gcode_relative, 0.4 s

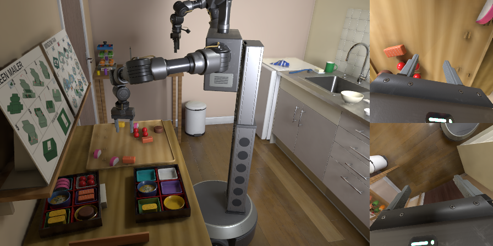R 365 -483 348, 0 0 -100, 0 100 0, 110. L 523 311 82, 0 0 -100, 100 7 -1, 62. Base. Camera 79 1567 753, 9 -90 -43, -99 -11 2

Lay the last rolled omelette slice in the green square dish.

T2 G91 G1 X43.5 Y-88.5 Z-2.6 A0.3 B-0.2 C-2.8 S62.2
